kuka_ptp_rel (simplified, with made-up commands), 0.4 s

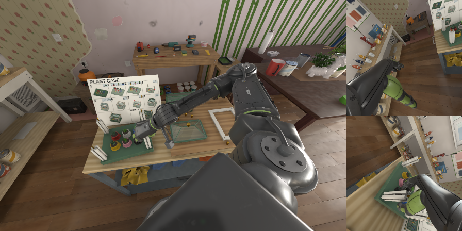R joints 90 58 -112 130 42 -41 18, 407 -136 129, 33 -13 -94, 37 93 0, 36, tips 15 22 124, 23 73 125, 6 73 125, -10 41 59, -22 41 53. L joints 69 124 -50 132 105 -63 15, 278 426 344, 0 0 -100, -100 0 0, 96, tips 15 12 123, 21 -106 124, 4 -106 125, -13 -107 122, -28 -104 102. Torso joints 458. Base. Head -39 48. Camera 82 -49 626, 53 -42 -74, -63 -78 0

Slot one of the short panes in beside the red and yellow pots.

R: PTP_REL {A1 5.77, A2 0.76, A3 -1.02, A4 1.25, A5 5.48, A6 -0.58, A7 -0.95}
R: GRIP(38.0)
R: SET_ring({ring_x 0.1, ring_y -2.9, ring_z 3.1})
R: SET_little({little_x 0.0, little_y -0.5, little_z 2.5})
L: PTP_REL {A1 0.01, A2 -0.02, A3 0.30, A4 -0.10, A5 0.20, A6 -0.25, A7 -0.03}
SET_torso({t1 -1.4})
